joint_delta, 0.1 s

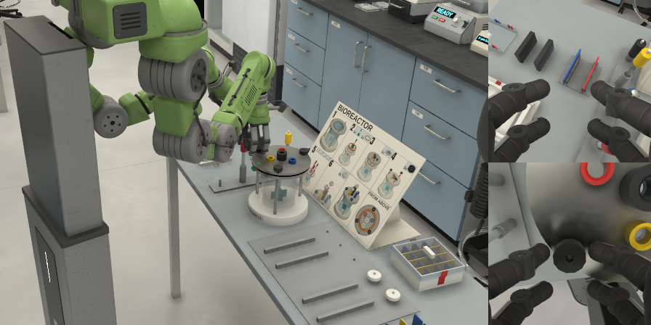R joints -32 10 41 64 65 -154 -156, 485 53 191, 0 0 -100, -30 -95 0, 31, tips 18 -23 147, 18 23 147, -18 23 147, -18 -23 147. L joints -3 -39 68 89 16 -93 133, 535 225 247, 64 17 -75, 25 -97 0, 32, tips 18 24 147, 18 -24 147, -18 -25 147, -18 24 147. Torso joints 788. Base. Camera -481 -1223 1033, 51 71 -49, 82 -57 3

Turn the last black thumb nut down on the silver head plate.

R500499488517510489425499t500500500i500500500m500500500r500500500 L500500500500500500500501i500500501m500500500r500500500 B500500500
